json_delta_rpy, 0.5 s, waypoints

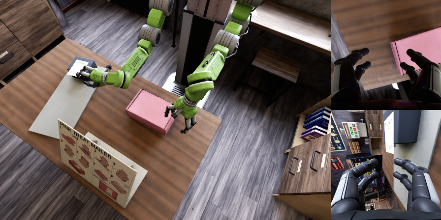R 598 -397 135, 13 -93 -34, -5 34 -94, 36, tips 18 -26 146, 18 26 147, -18 26 147, -18 -26 147. L 607 155 173, 23 -12 -97, -33 -94 4, 85, tips 18 55 147, 18 -46 147, -18 -46 147, -18 45 147. Base. Camera 913 230 880, -42 -19 -89, -47 88 3

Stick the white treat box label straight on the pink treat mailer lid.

{"right": {"position": {"x": -0.1, "y": 0.5, "z": 0.2}, "rotation": {"roll": -0.1, "pitch": 0.0, "yaw": 0.2}, "thumb": {"thumb_x": 0.0, "thumb_y": -0.1, "thumb_z": 0.0}, "index": {"index_x": 0.0, "index_y": -0.4, "index_z": -0.5}, "middle": {"middle_x": 0.0, "middle_y": -0.4, "middle_z": -0.6}, "ring": {"ring_x": 0.0, "ring_y": 0.5, "ring_z": 0.0}}, "left": {"position": {"x": 8.0, "y": -4.7, "z": 5.8}, "rotation": {"roll": 3.3, "pitch": 1.6, "yaw": 9.2}, "grip": 0.36, "thumb": {"thumb_x": 0.0, "thumb_y": -17.9, "thumb_z": 0.0}, "index": {"index_x": 0.0, "index_y": 23.0, "index_z": 0.1}, "middle": {"middle_x": 0.0, "middle_y": 22.2, "middle_z": 0.1}, "ring": {"ring_x": 0.0, "ring_y": -22.8, "ring_z": 0.1}}, "base": {"forward": -0.1, "left": -0.1, "turn_left": 0.0}}
